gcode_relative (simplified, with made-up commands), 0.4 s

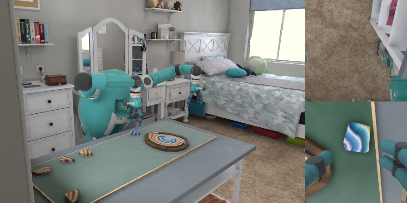R 396 -128 87, 0 0 -100, -100 10 0, 59, tips 0 -39 145, 12 37 147, -12 38 147. L 428 406 110, 0 0 -100, 0 -100 0, 126, tips 0 75 145, 12 -74 147, -12 -74 147. Base. Camera 1456 -1085 575, -67 70 -25, 71 70 2

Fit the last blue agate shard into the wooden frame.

T1 G91 G1 X0.2 Y6.9 Z-44.8 A0.0 B0.1 C1.5 S60.0
